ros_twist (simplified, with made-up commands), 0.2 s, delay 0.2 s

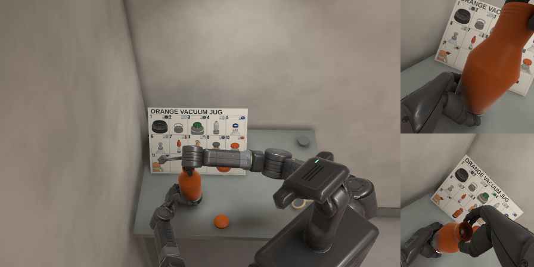R 570 -50 207, 0 0 -100, 81 -59 0, 43, tips 14 17 124, 25 75 125, 7 74 125, -10 42 56, -22 41 51. L 572 -38 24, -17 -79 -59, -98 21 0, 85, tips 15 2 125, 24 -98 126, 6 -97 126, -10 -43 56, -22 -42 51. Base. Camera -180 473 1418, 53 -41 -74, -65 -76 -4

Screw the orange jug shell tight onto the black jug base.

right_twist: {linear: {x: 0.002, y: 0.001, z: 0.001}, angular: {x: 0.00, y: 0.00, z: 1.77}}
right_gripper: {position: 0.050}
right_thumb: {thumb_x: 0.003, thumb_y: -0.021, thumb_z: 0.000}
right_index: {index_x: 0.002, index_y: 0.017, index_z: 0.000}
right_middle: {middle_x: 0.000, middle_y: 0.022, middle_z: 0.001}
right_ring: {ring_x: 0.004, ring_y: -0.008, ring_z: 0.005}
right_little: {little_x: 0.000, little_y: 0.000, little_z: 0.000}
left_twist: {linear: {x: 0.000, y: 0.003, z: 0.000}, angular: {x: 0.00, y: 0.00, z: 0.00}}
left_gripper: {position: 0.070}
left_thumb: {thumb_x: 0.000, thumb_y: 0.000, thumb_z: 0.000}
left_index: {index_x: 0.000, index_y: 0.000, index_z: 0.000}
left_middle: {middle_x: 0.000, middle_y: 0.000, middle_z: 0.000}
left_ring: {ring_x: 0.000, ring_y: 0.000, ring_z: 0.000}
left_little: {little_x: 0.000, little_y: 0.000, little_z: 0.000}
cmd_vel: {linear: {x: 0.000, y: 0.000}, angular: {z: 0.00}}
